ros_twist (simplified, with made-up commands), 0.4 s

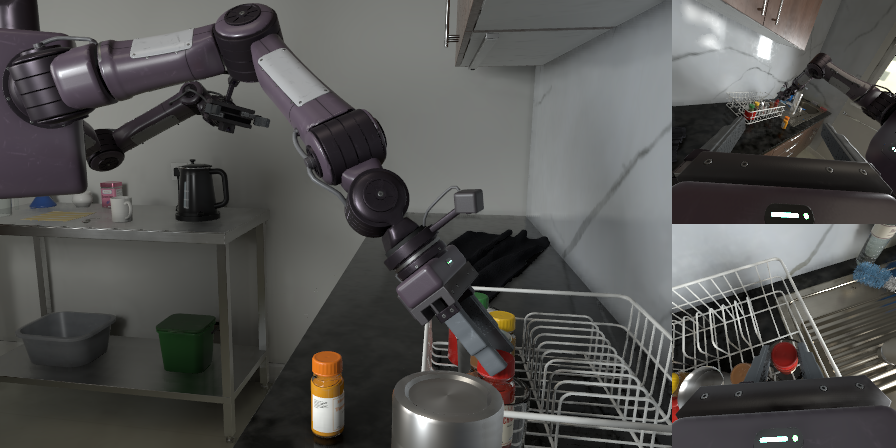R 398 -803 156, 34 -59 -73, -87 -50 0, 38. L 499 33 408, -12 -99 -7, -97 10 24, 110. Camera -61 -1167 404, 56 81 -19, 82 -57 0

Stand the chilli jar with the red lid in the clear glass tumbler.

right_twist: {linear: {x: -0.001, y: 0.001, z: -0.034}, angular: {x: 0.00, y: 0.00, z: 0.00}}
right_gripper: {position: 0.020}
left_twist: {linear: {x: -0.001, y: 0.002, z: 0.000}, angular: {x: 0.00, y: 0.00, z: 0.00}}
left_gripper: {position: 0.110}
